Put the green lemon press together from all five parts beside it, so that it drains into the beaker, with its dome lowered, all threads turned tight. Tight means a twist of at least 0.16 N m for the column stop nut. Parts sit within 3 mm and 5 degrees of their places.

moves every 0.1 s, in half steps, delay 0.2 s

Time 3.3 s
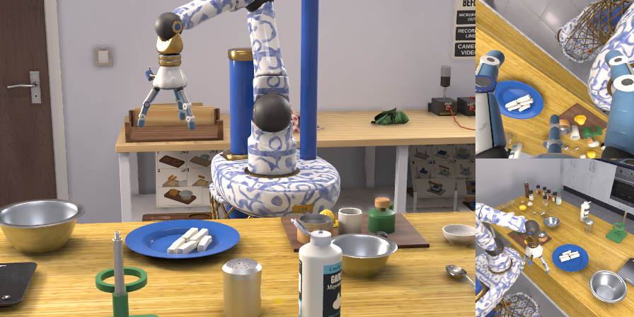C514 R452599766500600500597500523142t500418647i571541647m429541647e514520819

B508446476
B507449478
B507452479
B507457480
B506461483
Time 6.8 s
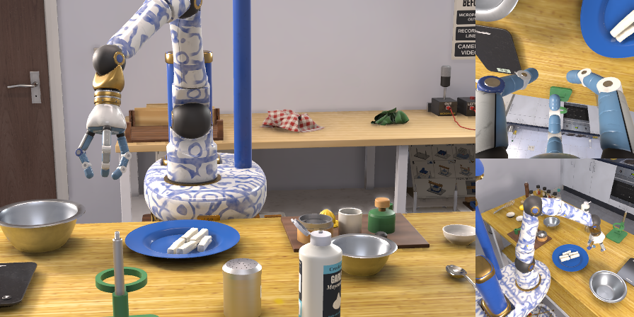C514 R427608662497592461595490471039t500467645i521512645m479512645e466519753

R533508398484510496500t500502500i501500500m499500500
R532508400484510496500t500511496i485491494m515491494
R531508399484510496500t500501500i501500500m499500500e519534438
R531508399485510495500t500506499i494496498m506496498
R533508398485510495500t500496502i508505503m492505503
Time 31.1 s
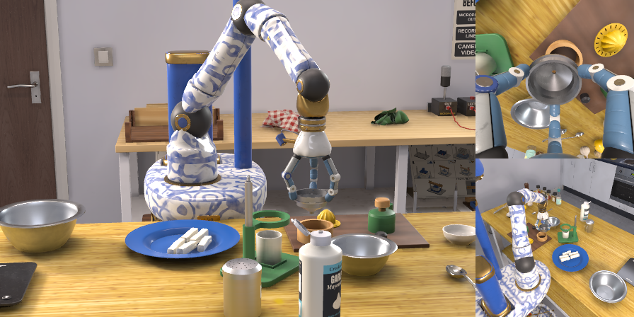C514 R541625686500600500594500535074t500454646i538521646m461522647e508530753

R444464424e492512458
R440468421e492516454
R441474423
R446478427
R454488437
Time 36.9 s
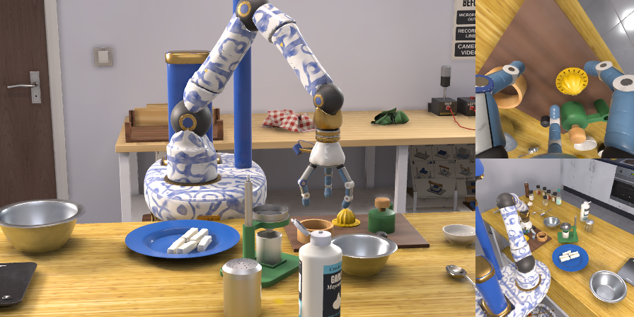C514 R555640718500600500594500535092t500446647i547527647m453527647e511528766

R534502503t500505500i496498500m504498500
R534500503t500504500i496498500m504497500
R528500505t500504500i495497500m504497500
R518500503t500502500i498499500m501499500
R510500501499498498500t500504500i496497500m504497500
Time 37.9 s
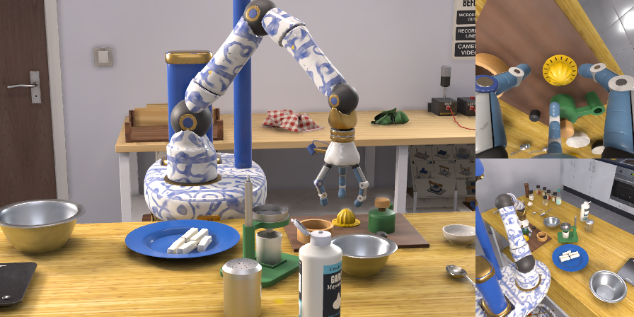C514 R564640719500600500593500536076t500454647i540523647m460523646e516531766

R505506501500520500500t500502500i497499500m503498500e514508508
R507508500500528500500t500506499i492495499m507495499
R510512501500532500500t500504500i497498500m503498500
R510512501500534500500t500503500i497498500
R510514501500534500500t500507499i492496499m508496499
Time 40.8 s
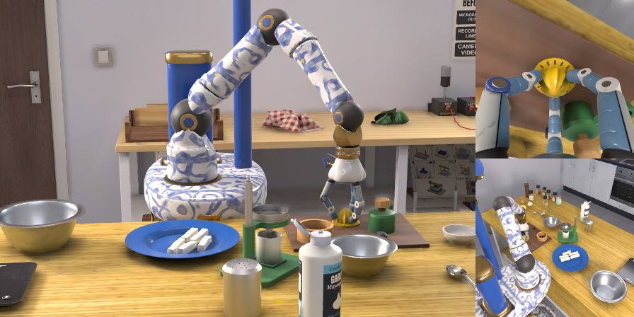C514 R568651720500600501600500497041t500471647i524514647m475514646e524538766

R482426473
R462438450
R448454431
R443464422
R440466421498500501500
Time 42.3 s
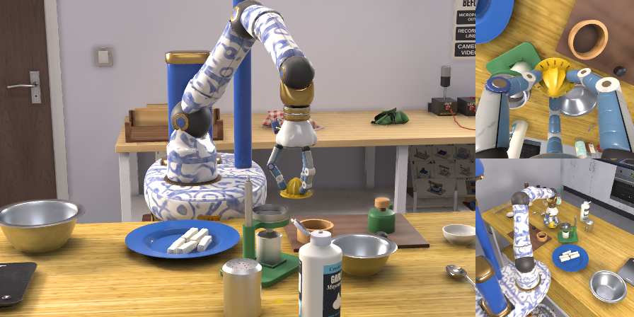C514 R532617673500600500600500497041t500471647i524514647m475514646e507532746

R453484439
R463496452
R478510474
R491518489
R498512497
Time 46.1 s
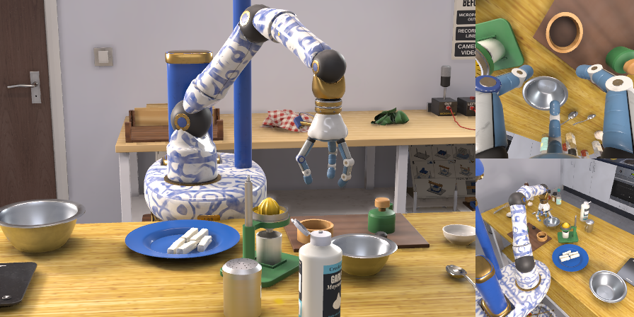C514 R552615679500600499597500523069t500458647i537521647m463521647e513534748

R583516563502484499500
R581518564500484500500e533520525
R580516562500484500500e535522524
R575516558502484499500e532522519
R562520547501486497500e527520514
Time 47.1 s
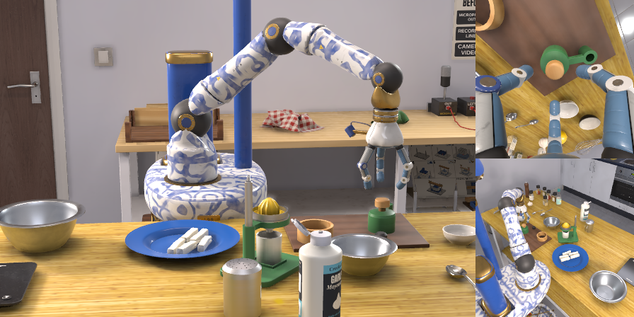C514 R587626707500600500589500546069t500458647i537521647m463521647e528543759

hold
hold
R500516500t500503500i497498500m502498500
R500532500t500505500i495497500m504497500
R500538500500498500500t500505500m505497500
R500534500t500505500i495497500m505498500
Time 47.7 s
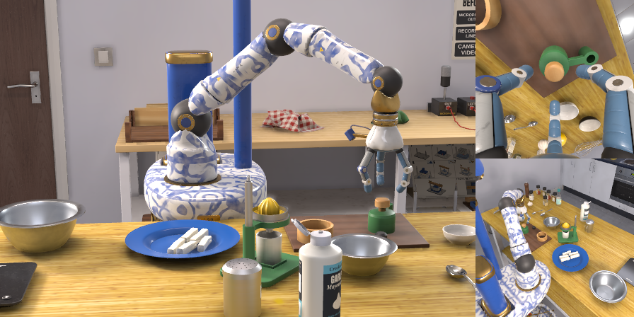C514 R587628707500600500588500547068t500458647i536521647m464521647e528544758

R497530499t500505500i495497500m505498500
R497524499t500505500i495497500m505497500
R500512500t500505500i495497500m505497500
Rt500505500i495497500m505497500
Rt500505500i495497500m505497500
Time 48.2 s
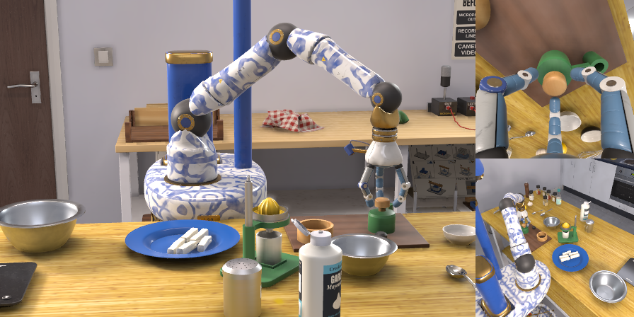C514 R587637707500600500588500547051t500466647i529517647m471517647e530547757

Rt500505500i495497500m505497500
Rt500505500i495497500m505497500
Rt500505500i495497500m505497500
Rt500505500i495497500m505497500
Rt500501499i498499499m502499499
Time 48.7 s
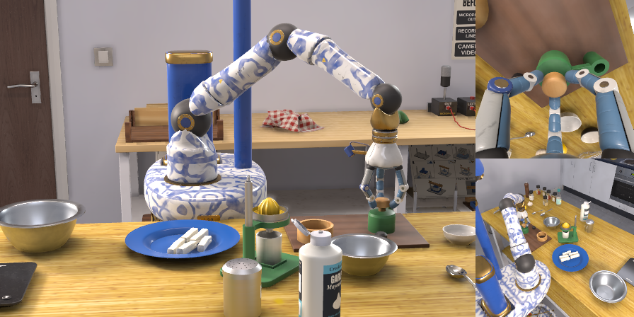C514 R587638707500600500588500547035t500474647i522512647m478513647e531547757

Rt500507497i490495495m509495496
Rt500513494i483490490m516490491
Rt500517493i479488488m521488488
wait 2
R500476500t500515493
R499452498500502500500
R493430495500510500500
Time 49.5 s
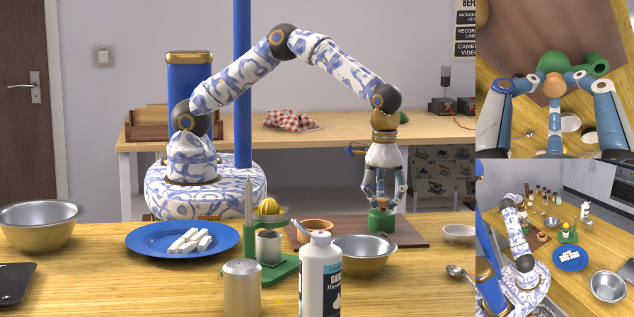C514 R587638707500600500588500547028t500478646i519511646m481511646e531547757

R484422488500522500500e483478510
R471436478498540501500
R462458471498554501500
R455468466498560501500
R455470466498562501500
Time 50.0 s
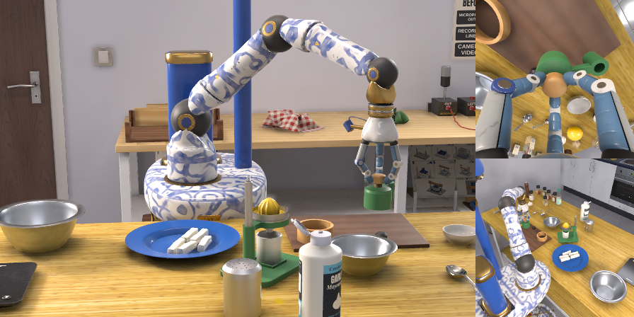C514 R583621703500600499596500526028t500478646i519511646m481512646e526542759

R456470468498562501500
R455470466498560501500
R455470466497560499500
R455470466497562499500e494496501
R456470468497562499500e497498499
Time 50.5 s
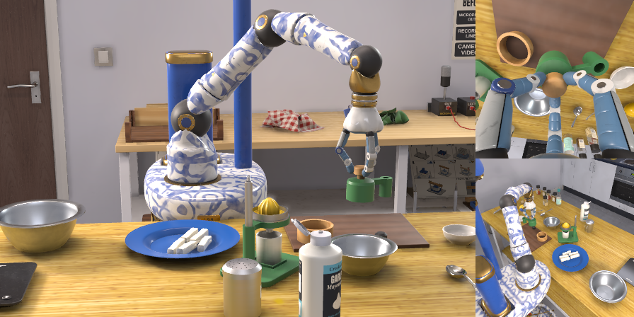C514 R571614694499600498595501470028t500478646i519511646m481512646e522538758

R458472467497560499500e495496496
R455470466497560499500e496496493
R455470466497562499500
R456470468497562499500
R455472466497560499500
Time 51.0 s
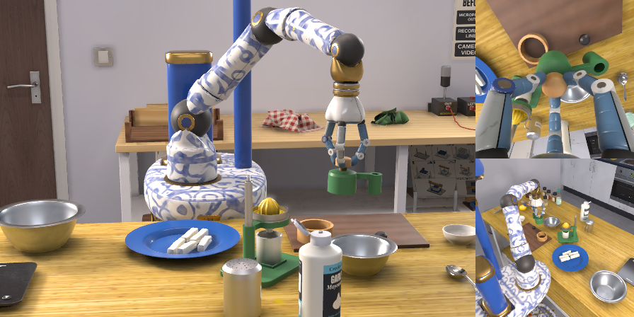C514 R560607686498600497567499426028t500478646i519511646m481512646e521537758

R453470467497560499500
R455470466496562498500
R456470468496562498500e502506487
R456470468497560499500
R456472468497560499500
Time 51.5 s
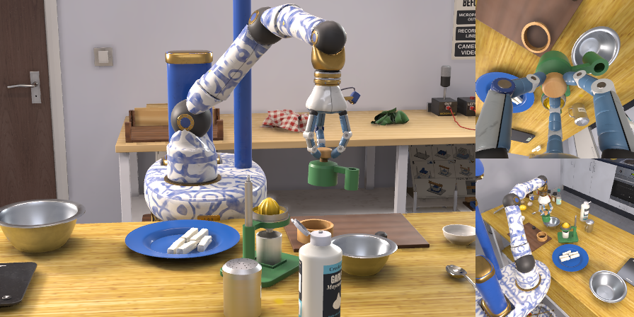C514 R547598676497600496509496401028t500478646i519511646m481512646e519536755

R455472466495562499500
R455470466495560499500
R455470466496560498500
R455470466495562496500
R456472468494562497500e500510477
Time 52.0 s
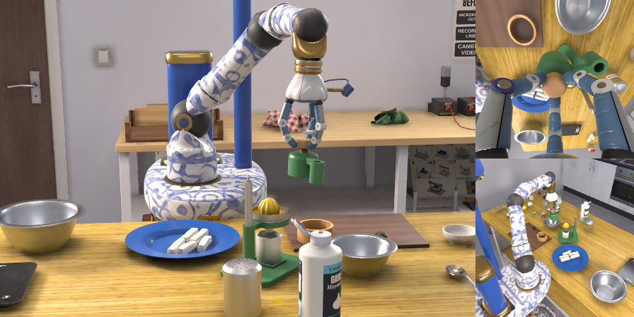C514 R535591667496600495454493412028t500478646i519511646m481512646e519538749

R456470468495560499500
R458472467496558498500
R460474470496552498500
R464476474496546498500
R472482479496540498500
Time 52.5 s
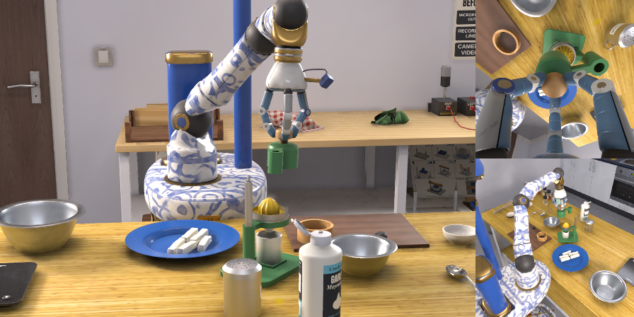C514 R523584658495600494413493451028t500478646i519511646m481512646e517541741

R477488484496532498500
R484494488497522499500
R492500493497512499500
R496502498
R498498501498502501500
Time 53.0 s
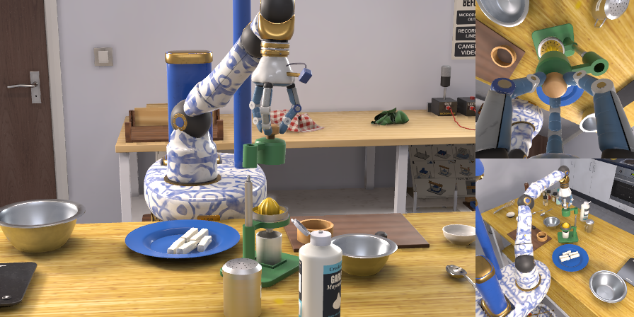C514 R517581653495600493402493479028t500478646i519511646m481512646e514542735

hold
R500498500
hold
hold
R500500500
R500504500502500499500m519487489
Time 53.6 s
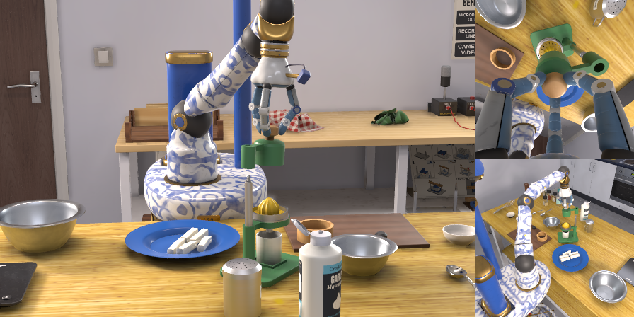C514 R516581653494600492402493481028t500478646i519511646m481512646e515543735

R501508502503500498500
R501510502502500496500
R500508500
R500508500502502499500
R500508500
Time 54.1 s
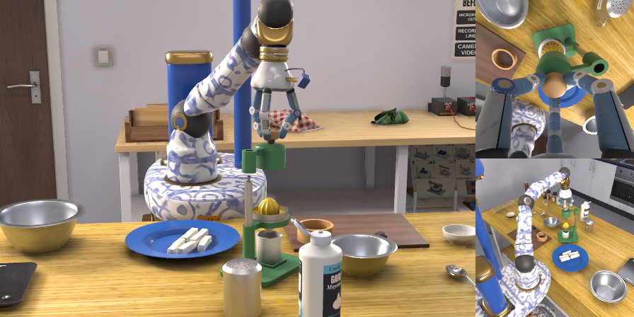C514 R517584653496600494402495481028t500478646i518511646m481511646e515543735

R500510500
R498508501
R498508501
R498508501e508506502
R500510500
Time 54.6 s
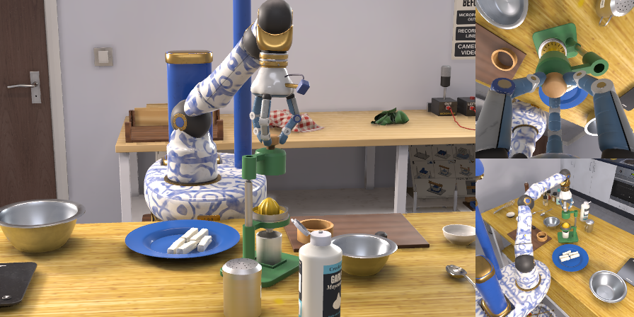C514 R517586653496600495402496481028t500478646i518511646m481511646e515543735

R501510502
R501508502
R500508500
R500508500
hold
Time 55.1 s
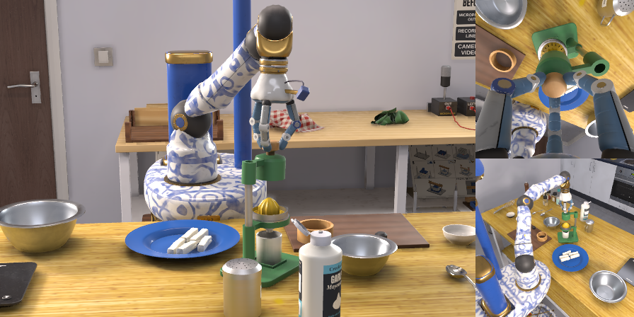C514 R517589653496600495402495481028t500478646i518511646m481511646e517544735

hold
R498498501
R496506498502500496500
R494516494506500494500
R495528496507500496500
R497534499
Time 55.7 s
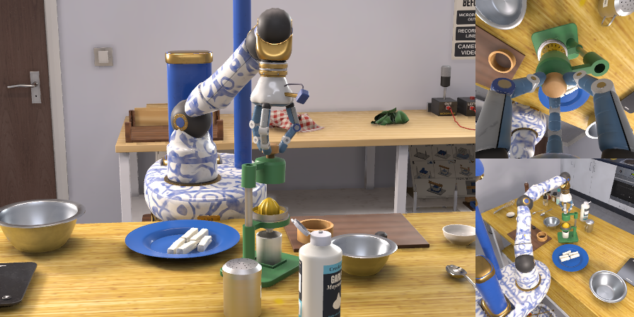C514 R517591653497600495402496481028t500478646i518511646m481511646e517545735

R499536503
R498534501
R498534501
R501534502
R501526502
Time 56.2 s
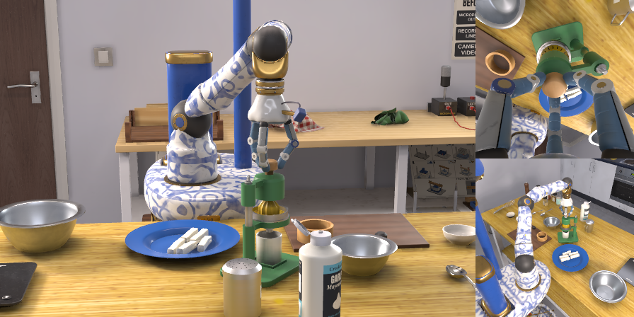C514 R516600652499600499402499481028t500478646i519511646m481511646e518547734

R498520501
R498516501e510508501
R500512500
hold
R498500501
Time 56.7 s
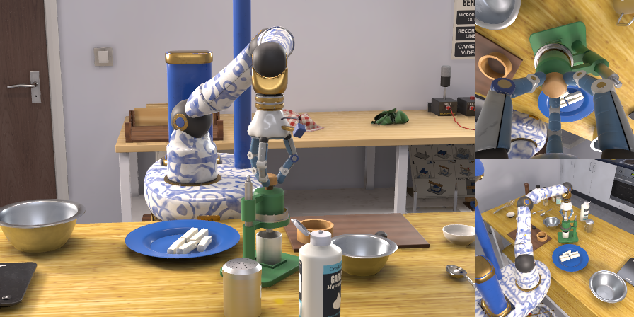C514 R516608652499600499402499481028t500478646i519511646m481511646e520548734

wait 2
Rt500511495i485491492m515491492
Rt500504499i495497498m505497498
R500496500t500499500i501500500m499500500
R500492500t500499500i501501500m499501500
R500478500t500498500i501501500m499501500
R504462502500496500500t500498500i502501500m498501500
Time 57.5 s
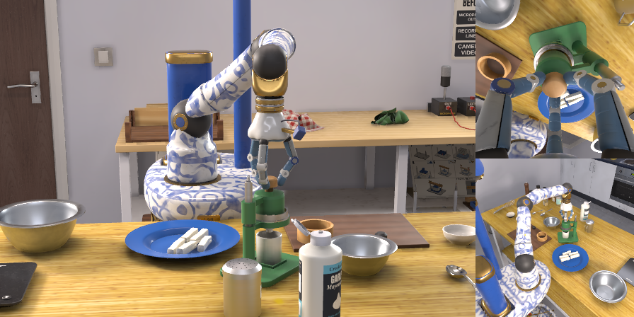C514 R516609652499600499402499481031t500476646i520511647m480512646e521549734

R518458511500484500500t500495500i506503500m495503500
R536466518500468500500t500489500i510506500m490505500
R557494527500454500500t500487500i512507500m489506500
R567526532501444502500m491505500
R569540536501440502500e524504530
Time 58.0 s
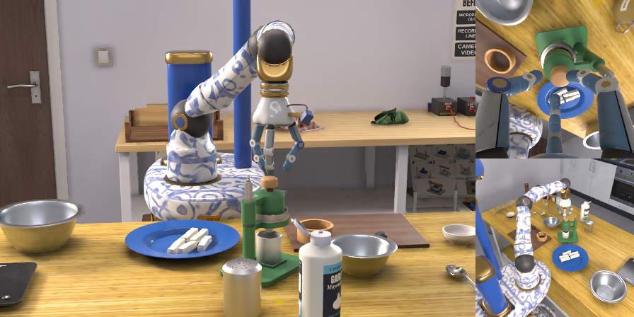C514 R518601653499600498404499473039t500472646i524514647m476514646e519546736

R569542536503440501500e523506528
R569540536503440501500e521506525
R570540533500440500500
R570542533500442500500
R569542536502442499500
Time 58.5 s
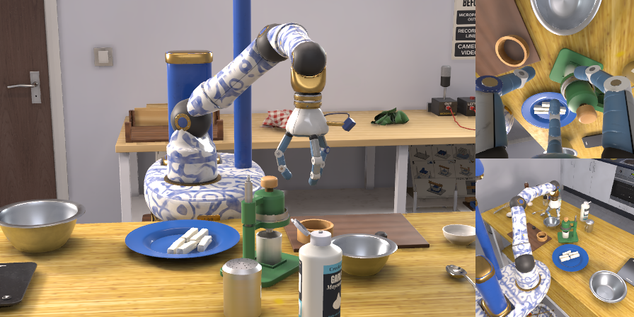C514 R539610663499600499435499424063t500460646i534520647m466520647e525546744

R569540536502440499500
R569540536500440500500
R570540533500440500500
R571540535502440499500e521522509
R568540534502442499500e521524509
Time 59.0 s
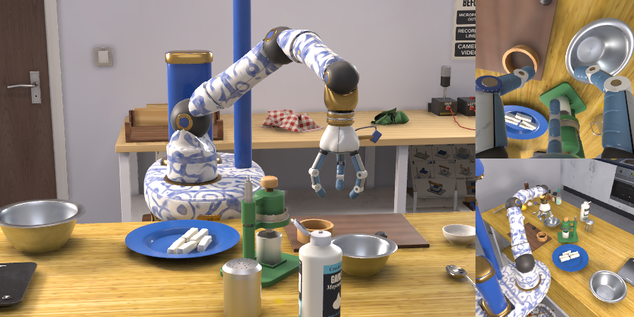C514 R558621673499600499486499401063t500460646i534520647m466520647e529548748

R566540533502444499500e519524505
R559534530500448500500
R552532525499454498500
R543534522501464497500
R532536516502474499500
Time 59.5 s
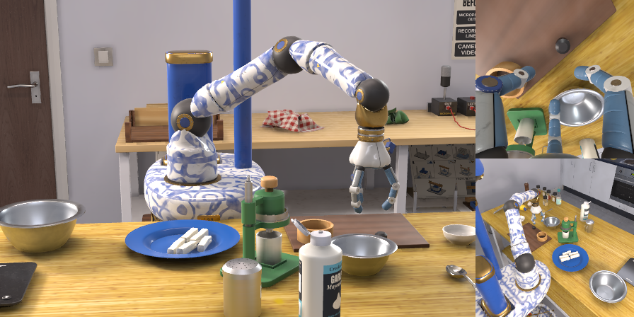C514 R574631681499600500535500406063t500460646i534520647m466520647e534555750

R518534508500484500500
R506526503
R501514502
hold
hold
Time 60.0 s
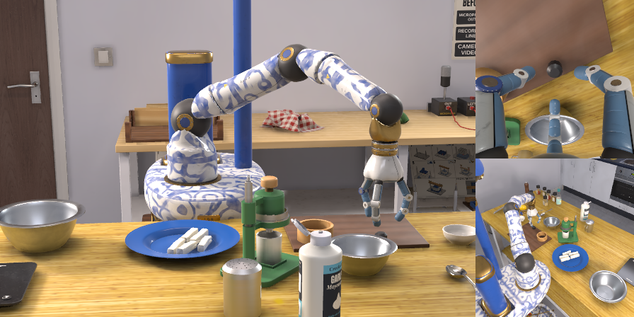C514 R583641685499600500558500418063t500460646i534520647m466520647e537560750

hold
R498514501t500505500i495497500m504497500
R499532503502498499500
R501538502t500505500m504498500
R500534500t500505500i495497500m504498500
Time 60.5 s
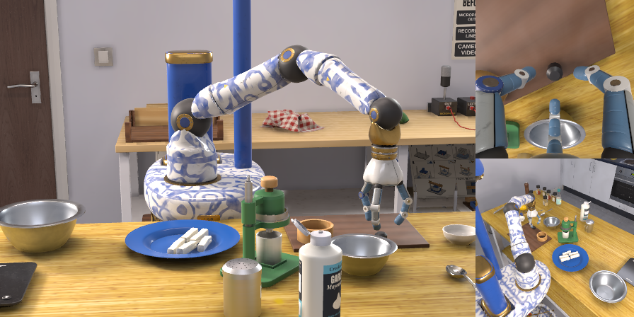C514 R583644685500600500558500418059t500463647i532519647m467519647e537560749

R498530501t500505500i495497500m504498500
R497524499t500505500i495497500m504498500
R499512498t500505500i495497500m504498500
Rt500505500i495497500m504498500
Rt500505500i495497500m504498500
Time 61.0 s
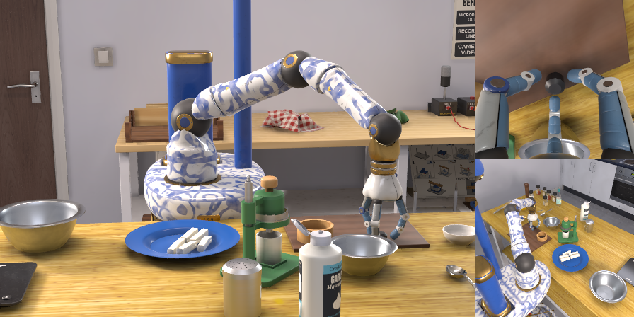C514 R583652685500600501558500419045t500470646i526515647m473516647e539563748

Rt500505500i495497500m504498500
Rt500505500i495497500m504498500
Rt500505500i495497500m504497500
Rt500505500i495497500m504497500
Rt500501500i498499499m500499500
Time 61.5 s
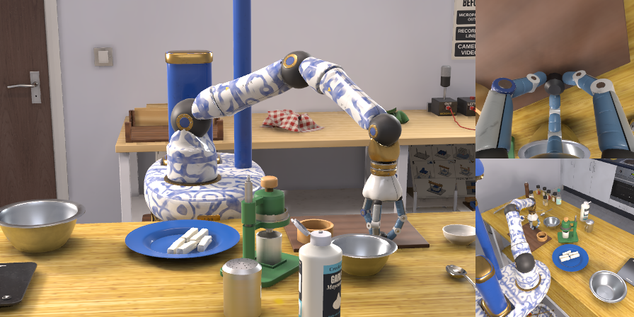C514 R583652685500600500558500419029t500478646i518510647m479513647e539564748

Rt500504498i494496496m506497497
Rt500508496i489493494m511494495
Rt500511495i486492493m514492493
hold
hold
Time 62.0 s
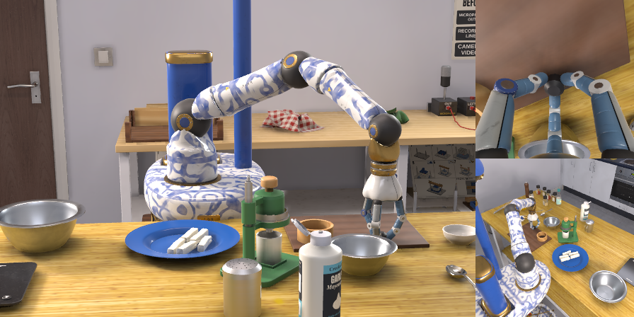C514 R583652685500600500558500419024t500480646i516509646m481511646e539564748

R500478500e501496509
R500456500
R494434497500494500500
R482422489500488500500
R465420479500478500500
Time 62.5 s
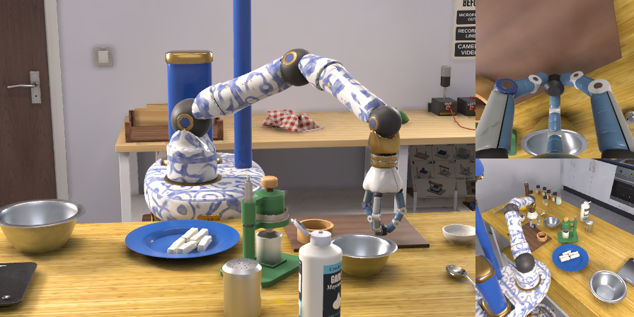C514 R583646685500600500559500419023t500481646i515508646m481511646e539562749

R450424469498466501500
R439430463498460501500
R436432461501456502500
R432436459501456502500
R430440455498454501500e464472482
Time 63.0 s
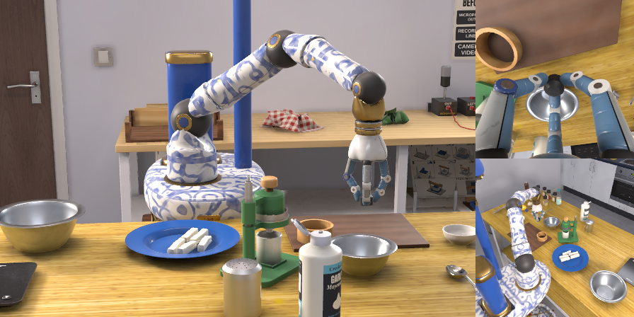C514 R571625678501600499579499438023t500481646i515508646m481511646e530550747

R425446455498452501500
R425450455499450503500
R422456453499448503500
R418462451499446503500
R418464451498446501500
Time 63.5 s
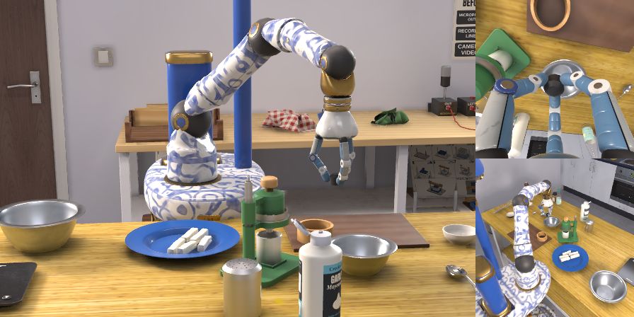C514 R551610666500600499598499479023t500481646i515508646m481511646e519542741

R417466449498444501500
R418466451499444503500i487495494m512492494
R418468451498446504500e468502468
R418468451497446502500
R422468453498446501500
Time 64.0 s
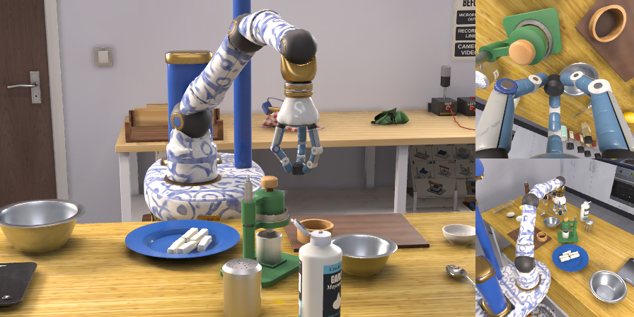C514 R529601652500600498595501531023t500481646i515509646m481511646e507539732

R425472455499452503500
R435480459499458503500
R448490466498464501500
R457498474498470501500
R470508485498482501500
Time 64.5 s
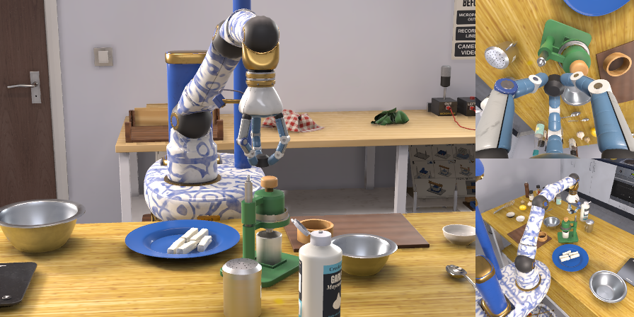C514 R509594640500600497573502569023t500481646i515509646m481511646e497541723

R486514492498490501500
R496510498
hold
hold
Rt500511495i488494494
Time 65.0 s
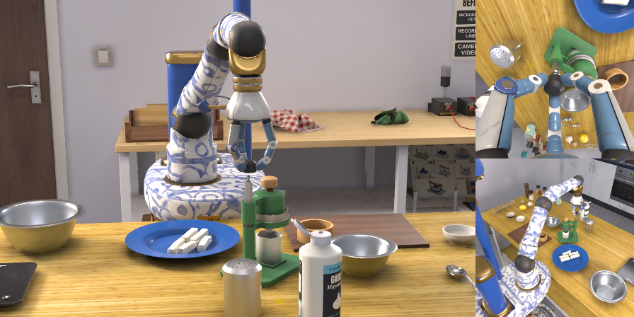C514 R504596637500600496563503578023t500481646i515509646m481511646e494542720

R500500500
R497504499498500501500
R497506499497500502500
R498508501
R499510503498500501500
R500510500
